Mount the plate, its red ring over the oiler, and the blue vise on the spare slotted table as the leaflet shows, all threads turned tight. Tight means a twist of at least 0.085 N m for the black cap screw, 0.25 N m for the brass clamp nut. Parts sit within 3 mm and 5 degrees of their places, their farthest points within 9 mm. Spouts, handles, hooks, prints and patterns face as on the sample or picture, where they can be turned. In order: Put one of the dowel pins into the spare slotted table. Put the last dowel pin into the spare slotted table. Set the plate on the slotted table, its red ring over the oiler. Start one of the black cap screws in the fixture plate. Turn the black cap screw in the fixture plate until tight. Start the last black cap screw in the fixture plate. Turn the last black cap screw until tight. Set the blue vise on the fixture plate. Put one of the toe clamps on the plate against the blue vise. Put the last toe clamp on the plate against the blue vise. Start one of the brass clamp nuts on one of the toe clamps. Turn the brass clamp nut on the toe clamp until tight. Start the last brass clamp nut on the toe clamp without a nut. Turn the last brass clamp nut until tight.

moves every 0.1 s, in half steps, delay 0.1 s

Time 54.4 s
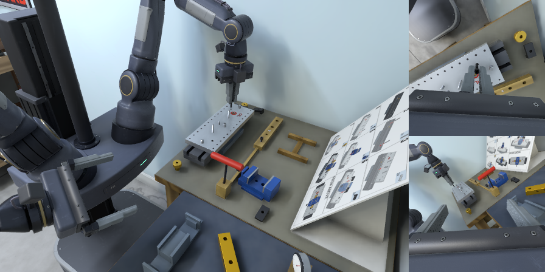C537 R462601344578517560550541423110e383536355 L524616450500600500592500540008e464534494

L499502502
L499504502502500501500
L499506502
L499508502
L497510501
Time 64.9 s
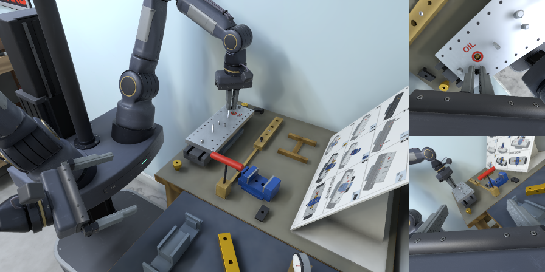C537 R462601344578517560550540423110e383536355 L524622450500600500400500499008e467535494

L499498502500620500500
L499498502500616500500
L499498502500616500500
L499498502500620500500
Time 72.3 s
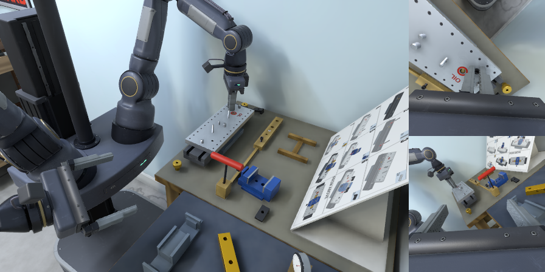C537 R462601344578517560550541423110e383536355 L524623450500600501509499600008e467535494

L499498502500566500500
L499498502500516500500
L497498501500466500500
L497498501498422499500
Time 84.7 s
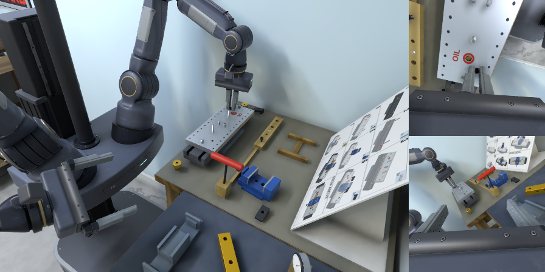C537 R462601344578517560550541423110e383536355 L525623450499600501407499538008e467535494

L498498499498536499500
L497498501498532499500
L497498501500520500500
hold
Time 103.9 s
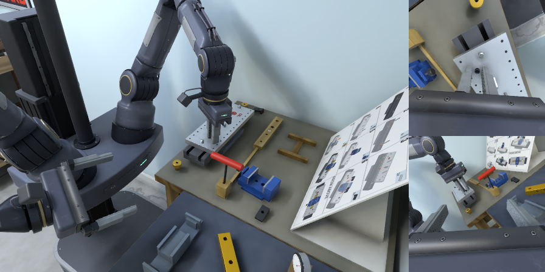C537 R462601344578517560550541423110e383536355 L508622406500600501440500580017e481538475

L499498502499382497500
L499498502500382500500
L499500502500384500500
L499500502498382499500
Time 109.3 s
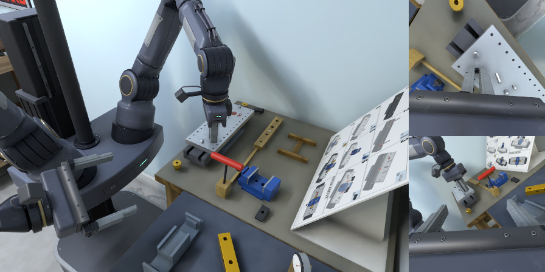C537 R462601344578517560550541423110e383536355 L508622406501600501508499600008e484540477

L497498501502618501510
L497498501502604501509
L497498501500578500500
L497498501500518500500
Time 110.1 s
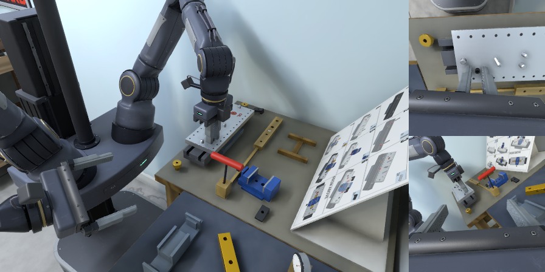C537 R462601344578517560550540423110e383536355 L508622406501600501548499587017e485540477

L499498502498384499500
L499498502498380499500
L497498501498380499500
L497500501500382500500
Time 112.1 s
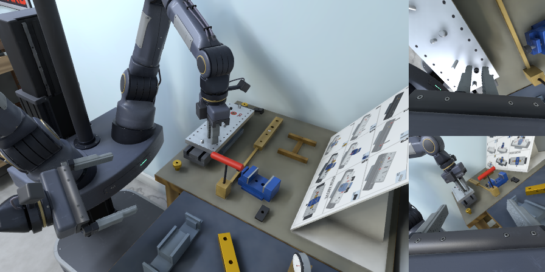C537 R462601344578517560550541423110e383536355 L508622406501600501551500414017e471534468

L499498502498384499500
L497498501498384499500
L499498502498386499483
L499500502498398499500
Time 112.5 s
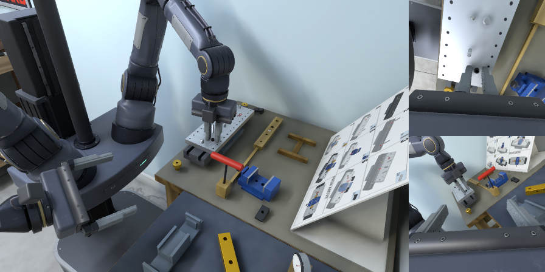C537 R462601344578517560550541423110e383536355 L508622406500600501598500480017e468533466

L499500502501416498500
L499500502501448498500
hold
hold
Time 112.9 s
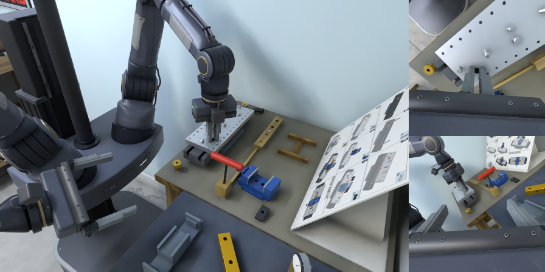C537 R462601344578517560550541423110e383536355 L508622406501600501595499530008e466533464

hold
hold
L497500501500500500500
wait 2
L497500501500532500500
L497500501500566500500
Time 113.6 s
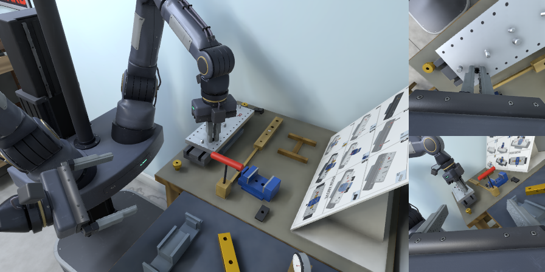C537 R462601344578517560550541423110e383536355 L508622406501600501596499529008e466533464

L497500501500596500500
L499500502500608500500
L499500502502614501500
L499500502502618501500
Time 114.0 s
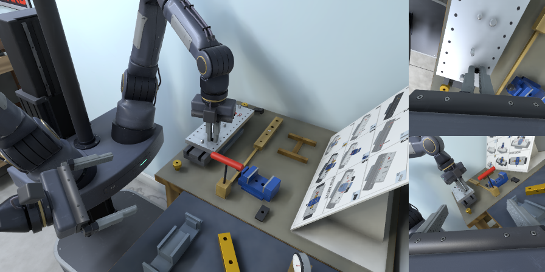C537 R462601344578517560550540423110e383536355 L508622406501600500588499452008e469533467

L499500502502618501500
L499500502501616503500
L499500502501618503500
L500500500502618501500
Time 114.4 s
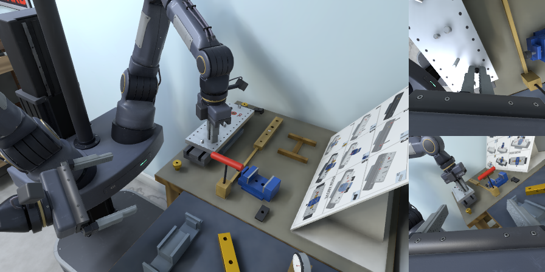C537 R462601344578517560550540423110e383536355 L508622406501600501523500403008e472534469

L500500500500620500500
L500500500502618501500
L500500500502618501500
L500500500500616500500
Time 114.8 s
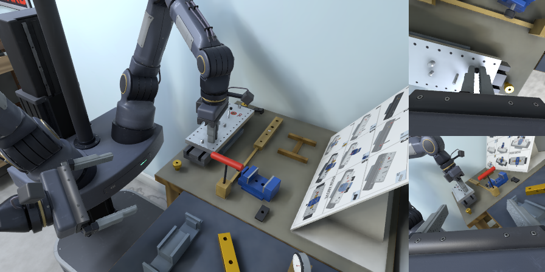C537 R462601344578517560550541423110e383536355 L508622406501600501442501418008e475535471

L500500500500616500500
L500500500500618500500
L500500500500618500500
L498500499502618501500
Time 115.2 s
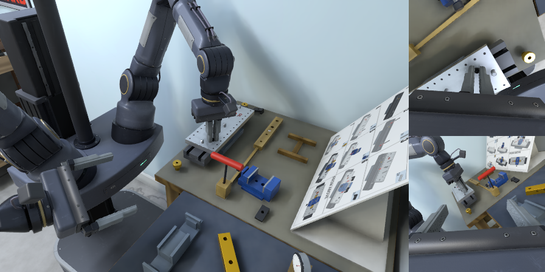C537 R462601344578517560550541423110e383536355 L508622406501600500401501487008e478537473

L498500499502618501500
L498500499502618501500
L498500499499618502500
L498500499499616502500
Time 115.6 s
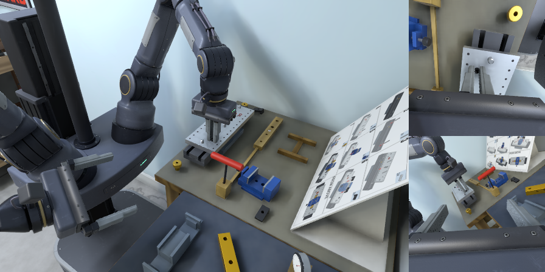C537 R462601344578517560550540423110e383536355 L508622406501600501424500565008e481538475

L498500499501620503500
L498500499502620501500
L498500499502618501500
L498498499501618503500
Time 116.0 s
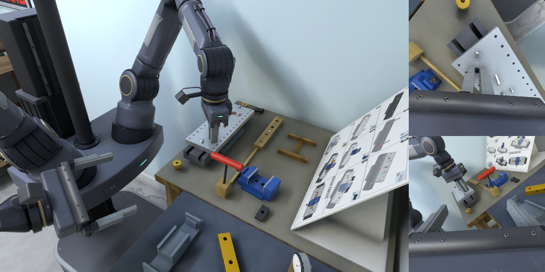C537 R462601344578517560550540423110e383536355 L508622406501600501498499600008e484539476

L497498501501618503500
L497500501500616500510
L497500501500602500509
L497500501500578500500
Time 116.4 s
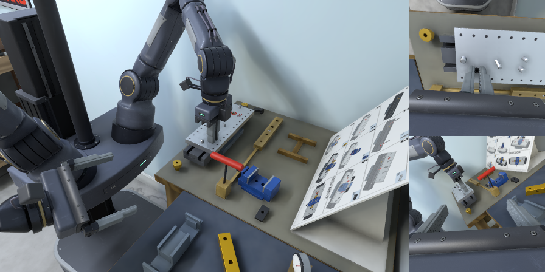C537 R462601344578517560550540423110e383536355 L508622406501600500571499571008e487541478

L497498501500520500500
L497498501500462500500
L499498502500414500500
L499500502498392499500
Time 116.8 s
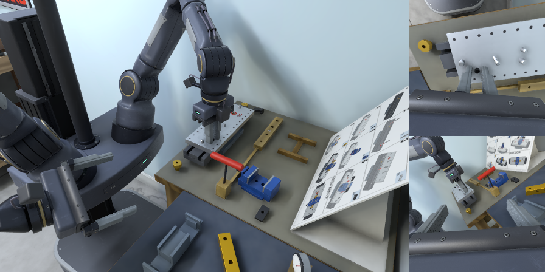C537 R462601344578517560550540423110e383536355 L508622406501600501560499580017e486541477

L499500502498384499500
L497498501498382499500
L499498502500382500500
L499498502498380499500
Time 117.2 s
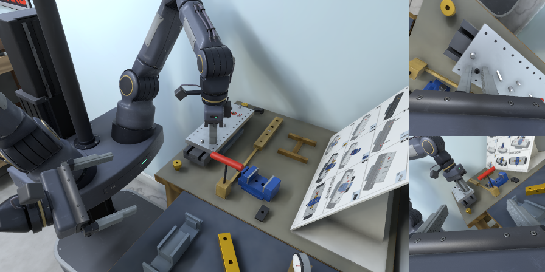C537 R462601344578517560550541423110e383536355 L508622406501600501481500598017e483539476

L499500502498382499500
L497500501498382499500
L499500502500384500500
L499498502500382500500
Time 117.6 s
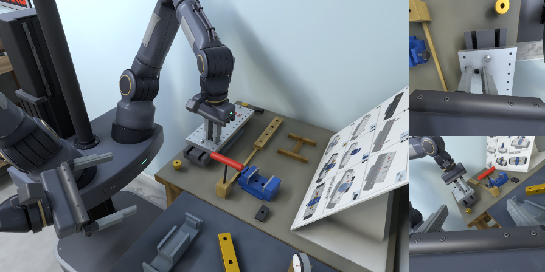C537 R462601344578517560550541423110e383536355 L508623406501600501414500551017e480538474

L499498502498384499500
L499498502498382499500
L497498501498380499500
L497498501500380500500
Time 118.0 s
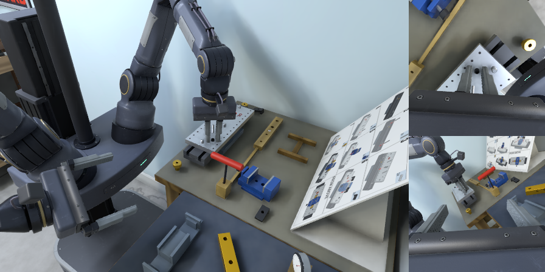C537 R462601344578517560550541423110e383536355 L508622406501600500404501471017e477536473

L499500502500382500500
L499500502498382499500
L499498502498382499500
L499498502498382499500
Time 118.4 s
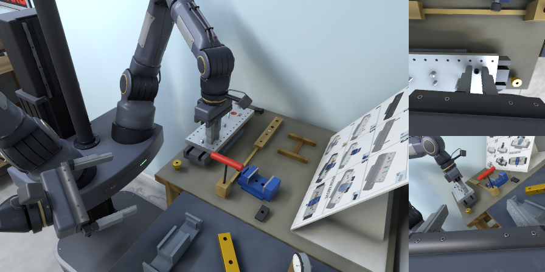C537 R462601344578517560550541423110e383536355 L508622406501600500458501409017e475535471

L499500502500382500500
L499500502500384500500
L497498501498384499500
L499498502499386497483
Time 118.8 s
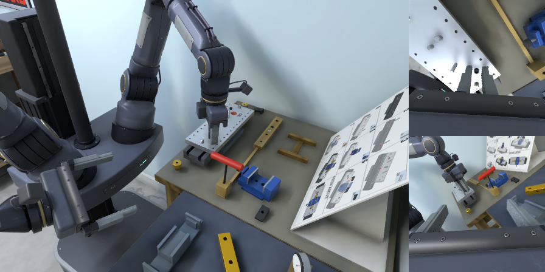C537 R462601344578517560550541423110e383536355 L508623406501600501538500408017e472534469

L499498502498398499500
L499498502500420500500
L499500502500454500500
hold
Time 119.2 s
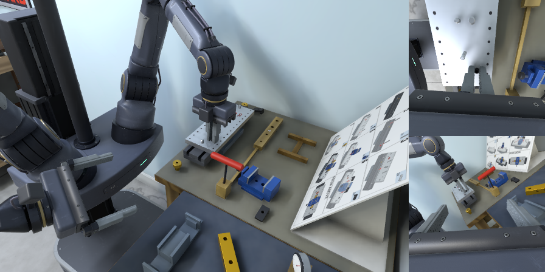C537 R462601344578517560550541423110e383536355 L508622406501600501583500444008e470534467

hold
hold
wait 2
L499500502500518500500
L499500502500542500500
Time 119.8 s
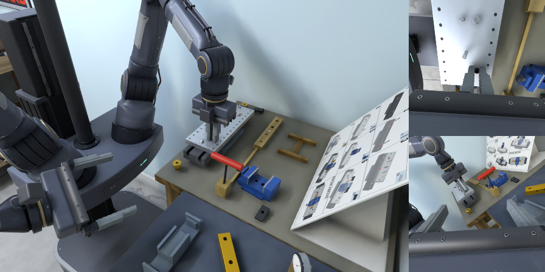C537 R462601344578517560550541423110e383536355 L508622406501600501583500444008e470534467

L499500502500574500500
L499500502500600500500
L499500502500614500500
L500500500502618501500
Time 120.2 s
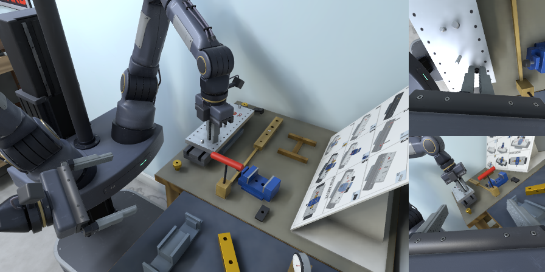C537 R462601344578517560550541423110e383536355 L508622406501600500539500408008e472534469

L500500500502618501500
L500500500502618501500
L500500500500618500500
L500500500500620500500
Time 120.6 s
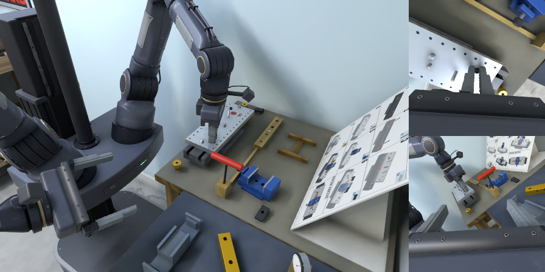C537 R462601344578517560550541423110e383536355 L508622406501600501458501409008e475535471

L500500500500618500500
L500500500500616500500
L500500500502618501500
L498500499502616501500
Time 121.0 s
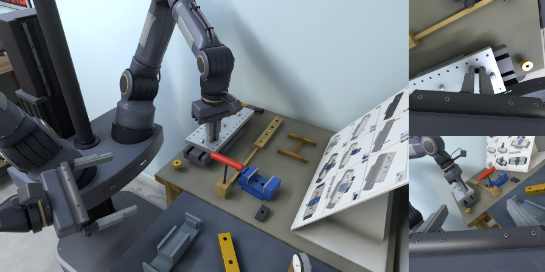C537 R462601344578517560550541423110e383536355 L508623406501600500405501470008e478537473

L498500499500618500500
L498500499500618500500
L498500499500618500500
L498500499501618503500
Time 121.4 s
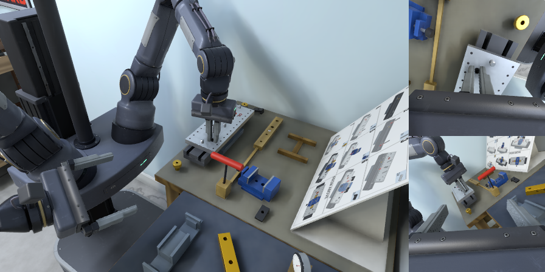C537 R462601344578517560550540423110e383536355 L508623406501600501414501551008e481538475

L498500499501618503500
L498500499502616501500
L498500499500618500500
L499498502500462500500
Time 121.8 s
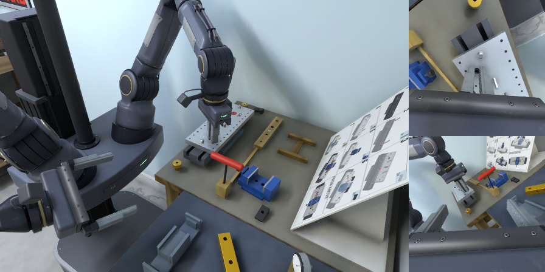C537 R462601344578517560550541423110e383536355 L508623406501600501480499598009e484539476

hold
hold
hold
hold
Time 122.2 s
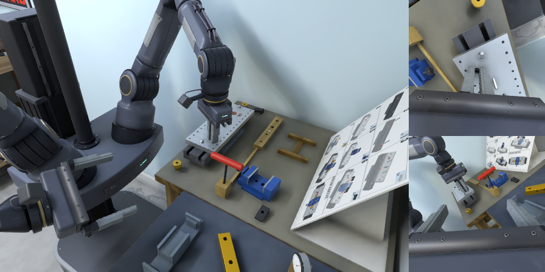C537 R462601344578517560550541423110e383536355 L508623406501600501455499589008e482539475

L497498501500516500500
L497498501500532500500
L499498502500538500500
L499498502500532500500
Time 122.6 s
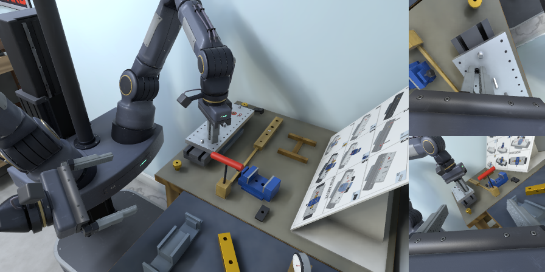C537 R462601344578517560550541423110e383536355 L508623406501600501466499594008e483539475

L499498502500520500500
hold
hold
L499498502500502500512
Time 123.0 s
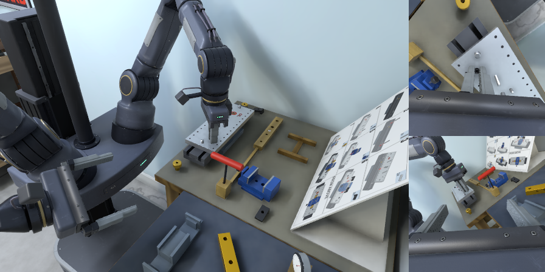C537 R462601344578517560550541423110e383536355 L508623406501600501477499597008e483539476

hold
hold
hold
hold
hold
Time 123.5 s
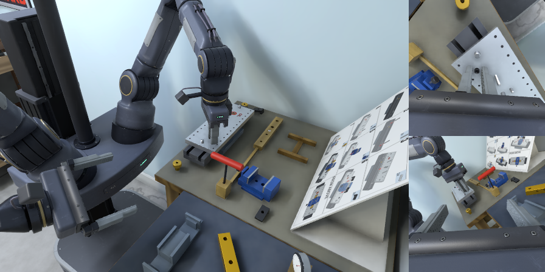C537 R462601344578517560550541423110e383536355 L508622406501600501478499597020e483539476

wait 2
L497490501
L501480498498504499509
L517472482492518493500
L538474462488534485530
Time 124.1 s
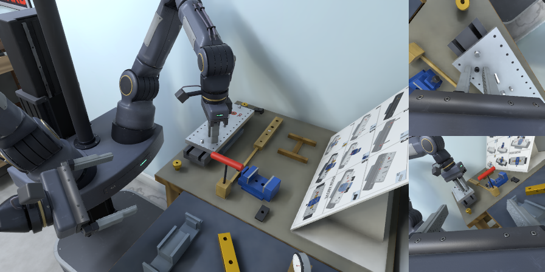C537 R462601344578517560550541423110e383536355 L508620405501600500480500598020e483539476

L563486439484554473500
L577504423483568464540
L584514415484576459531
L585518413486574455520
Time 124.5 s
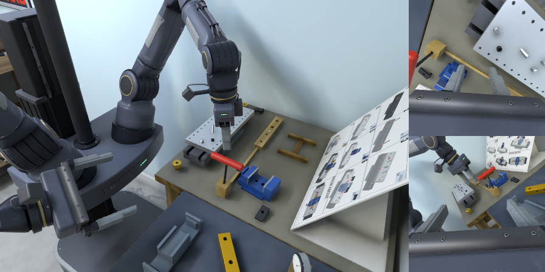C537 R462601344578517560550541423110e383536355 L522618392518597486521511597059e488542471

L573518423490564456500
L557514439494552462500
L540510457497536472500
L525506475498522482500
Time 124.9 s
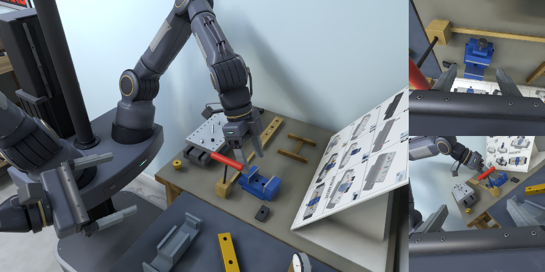C537 R462601344578517560550541423110e383536355 L536622377534589469562504578072e494546466

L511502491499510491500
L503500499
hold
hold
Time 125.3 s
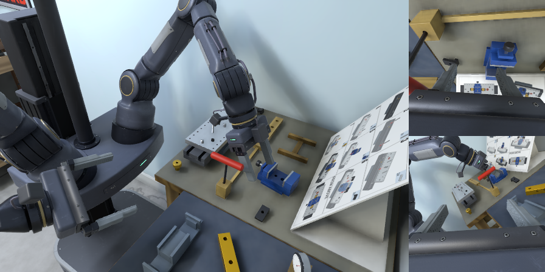C537 R462601344578517560550540423110e383536355 L538623375537587466567500574072e495547465

L507498504
L516498508
L530500512
L542500519498498499500
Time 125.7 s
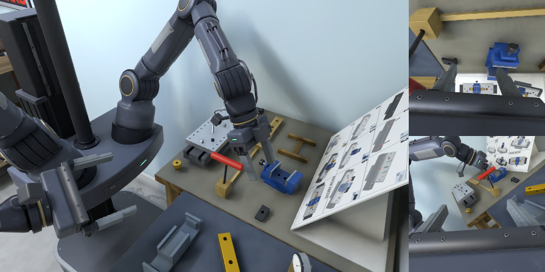C537 R462601344578517560550541423110e383536355 L540623375537587466567500574072e496548466

L548500521
L548498521501498498500
L535498514
L524498510500498500500
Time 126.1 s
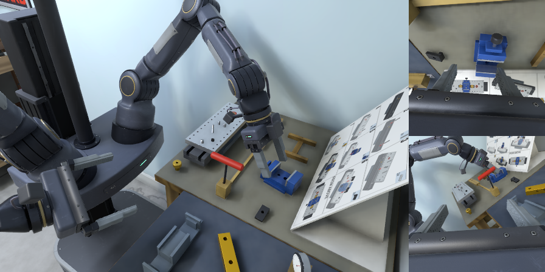C537 R462601344578517560550541423110e383536355 L550623379538586467566500575072e498550467

L511498506
hold
hold
hold
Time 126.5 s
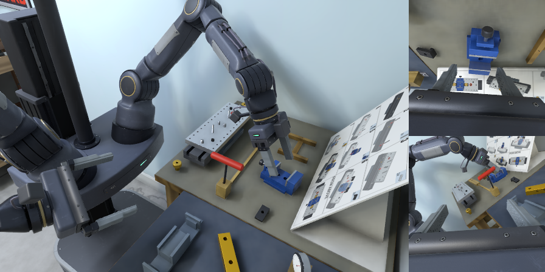C537 R462601344578517560550541423110e383536355 L552623380538586467566500576072e499550468

L507506504501502498500
L514514509501504498500
L512524508500504500500
L505530504
L499534502
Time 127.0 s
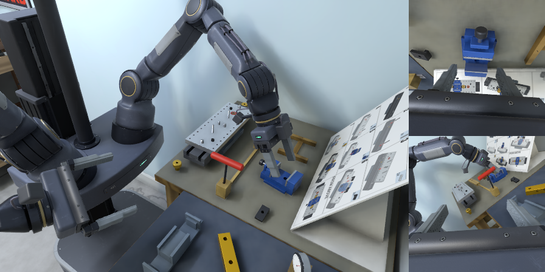C537 R462601344578517560550540423110e383536355 L554626381537586466567500574072e501552468

L499532502
L497528501
L499522502
L497512501
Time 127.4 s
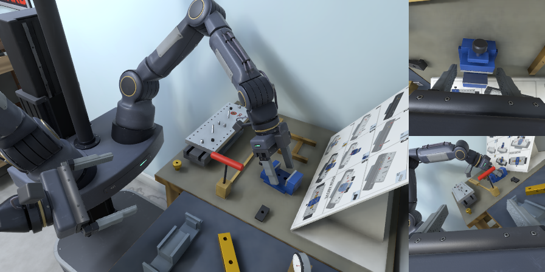C537 R462601344578517560550541423110e383536355 L554633381537586466567500574072e502553466

L499502502
hold
L499498502500500500460
L499498502500500500460
L499498502500500500460
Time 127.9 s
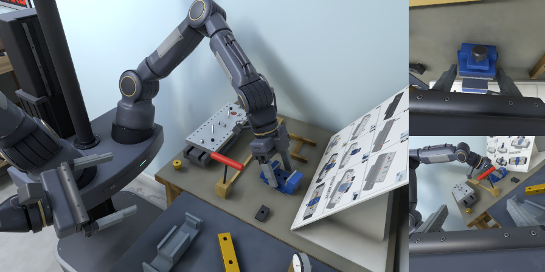C537 R462601344578517560550540423110e383536355 L555634381537586466567500574072e502553466

hold
L497498501500500500460
L499498502500500500490
L499498502500500500490
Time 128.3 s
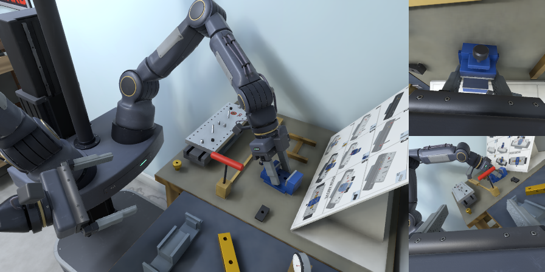C537 R462601344578517560550541423110e383536355 L554634381537586466567500574050e502553466

L499498502500500500490
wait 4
L499490502
L499478504
L490458511500498500500
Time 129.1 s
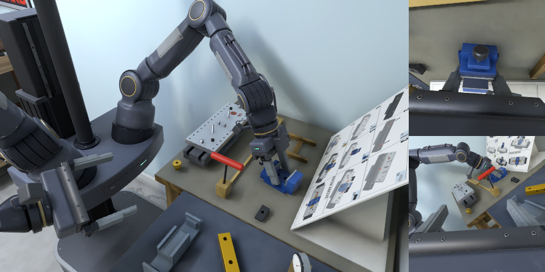C537 R462601344578517560550541423110e383536355 L554634381536587467567500574050e502553467

L478438522
L458422543499496497500
L448422558499494497500
L441430567499494497500
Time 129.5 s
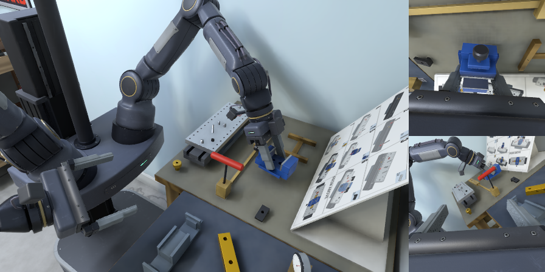C537 R462601344578517560550541423110e383536356 L548622388538587468565500576050e494546475

L435438573498492499500
L432444574498492499500
L432448576501492498500
L431456580501492498500
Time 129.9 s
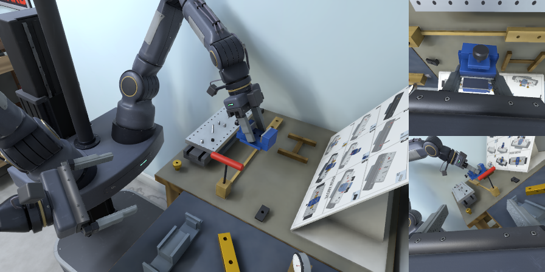C537 R462601344578517560550541423110e383536355 L535611404540587470561500579050e477538488

L429464579498492499500
L428476581498492499500
L431490578500492500500
L445512563501494498500
